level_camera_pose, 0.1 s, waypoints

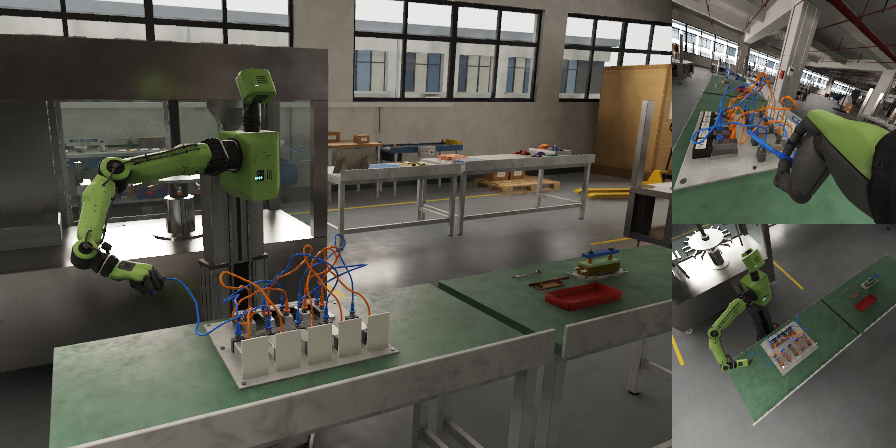R -512 574 1460, 40 87 28, 91 -35 -23, 0, tips 18 37 105, 19 56 107, 7 45 63, -10 43 55. Base. Camera 1629, 0 24 97, 100 -1 0
R372643615540587528591465477000t500500500i500500500m500500500r500500500 B500500500

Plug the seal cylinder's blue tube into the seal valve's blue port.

R376634629543573554590458485001t503525483i506475480
